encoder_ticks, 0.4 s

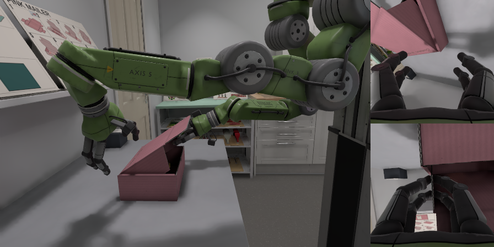R joints -24 -57 59 95 -25 -46 -35, 501 -113 977, 91 0 -41, 2 100 4, 0, tips 18 -6 146, 18 6 146, -18 8 146, -18 -5 146. L joints 11 21 69 9 82 -130 -73, 611 162 1024, 1 -56 -83, 43 75 -50, 101, tips 19 58 146, 18 -58 147, -18 -58 147, -18 57 147. Torso joints 750. Base. Camera 376 718 1215, 9 -97 -22, -100 -8 -4
1773,1396,2724,3129,1768,1527,1648,0,18,-6,146,18,6,146,-18,8,146,-18,-5,146,2178,2292,2837,2147,2978,571,1219,101,19,58,146,18,-58,147,-18,-58,147,-18,57,147,750,0,0,2048

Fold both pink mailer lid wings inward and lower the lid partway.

1773,1397,2722,3129,1765,1529,1652,0,18,16,132,18,-27,124,-18,-25,124,-18,28,124,2171,2424,2580,2133,3085,688,1082,100,19,58,146,18,-58,147,-18,-58,147,-18,58,147,750,0,0,2048
